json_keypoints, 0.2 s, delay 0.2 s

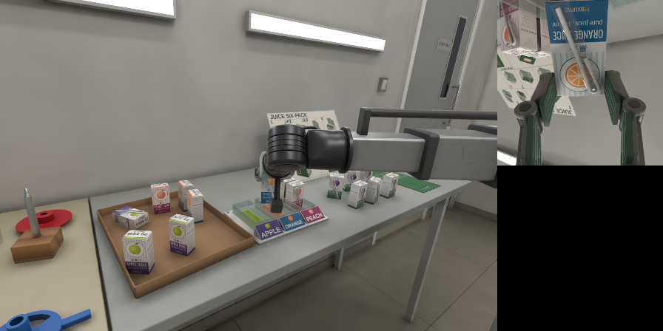R 504 -539 148, -42 -72 -55, 86 -50 0, 46. Base. Camera 906 -25 386, -52 -80 -31, -84 53 3
{"arm": {"points": [554.3, -451.8, 213.5, 475.5, -522.3, 147.9, 532.3, -555.3, 148.0]}, "base": [0.0, 0.0, 0.000]}

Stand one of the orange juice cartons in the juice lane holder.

{"arm": {"points": [476.1, -433.5, 168.1, 428.6, -545.3, 143.1, 491.0, -554.1, 143.2]}, "base": [0.1, 0.0, 0.000]}
